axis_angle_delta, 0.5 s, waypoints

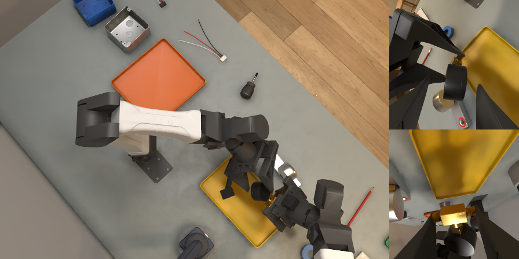R 219 -55 902, -18 71 -68, -98 -20 5, 59. L 211 0 944, 9 -75 -65, -46 55 -70, 71. Camera 40 53 1970, 15 16 -98, 74 -68 0

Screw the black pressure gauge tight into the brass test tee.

right position: -0.1 0.1 0.0; rotation: 0.18 0.40 0.90 0.3; gripper: 4.9
left position: 0.0 0.2 -0.1; rotation: 0.08 -0.76 -0.65 24.0; gripper: 1.7
